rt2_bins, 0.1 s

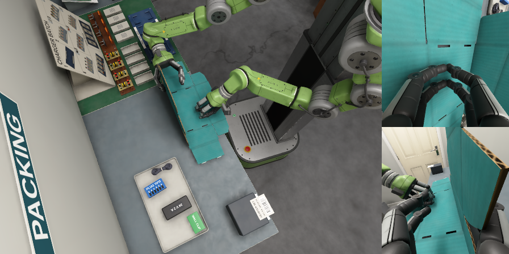R 538 -94 926, -9 97 -24, 98 5 -18, 64, tips 18 -39 146, 18 40 146, -18 44 146, -18 -39 147. L 447 32 839, 65 6 -76, 75 7 65, 0, tips 18 7 148, 18 -4 145, -18 -3 145, -18 9 147. Base. Camera 609 471 1886, -9 -35 -93, -96 29 -2

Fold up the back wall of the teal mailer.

0 120 125 124 124 104 142 121 128 128 128 128 128 128 128 128 128 128 128 128 128 128 128 128 128 128 254 128 128 128 128 128 128 128 128 128 128 128 128 128 128 128
